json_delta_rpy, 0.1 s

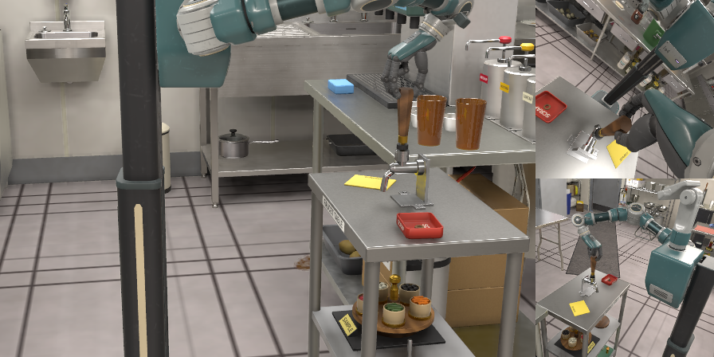R 506 -17 264, -1 -1 -100, -99 -16 1, 28, tips 14 24 124, 23 67 126, 7 67 126, -10 43 56, -22 42 51. Base. Camera 115 -1923 652, 4 95 -30, 100 -4 1

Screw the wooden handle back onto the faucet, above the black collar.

{"arm": {"position": {"x": -0.7, "y": 0.7, "z": -0.1}, "rotation": {"roll": -0.1, "pitch": -0.1, "yaw": -11.6}, "grip": 0.13}}
